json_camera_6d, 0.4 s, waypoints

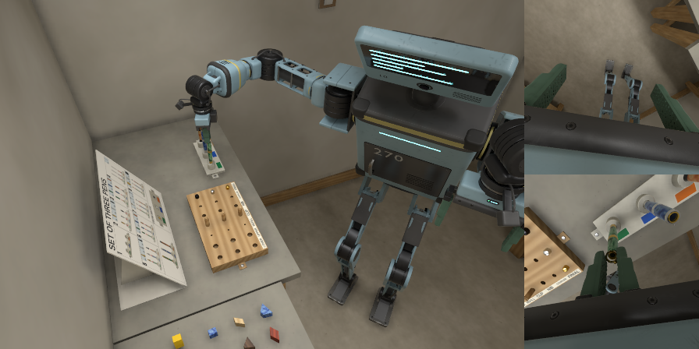R -203 -136 1360, 2 73 68, -1 -68 73, 15. L 408 110 712, 2 73 69, -85 -35 39, 110. Base. Camera 988, -2 -73 -68
{"right": {"position": [-0.203, -0.136, 1.360], "rotation": [-1.000, 0.023, 0.012, -0.007, -0.683, 0.731], "gripper": 0.015}, "left": {"position": [0.408, 0.110, 0.712], "rotation": [-0.526, 0.590, -0.613, -0.851, -0.348, 0.394], "gripper": 0.110}, "base": [0.000, 0.000, 0.000]}

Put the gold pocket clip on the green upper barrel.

{"right": {"position": [-0.201, -0.135, 1.362], "rotation": [-1.000, 0.024, 0.012, -0.008, -0.683, 0.731], "gripper": 0.012}, "left": {"position": [0.408, 0.110, 0.712], "rotation": [-0.526, 0.590, -0.612, -0.851, -0.348, 0.394], "gripper": 0.110}, "base": [0.000, 0.000, 0.000]}
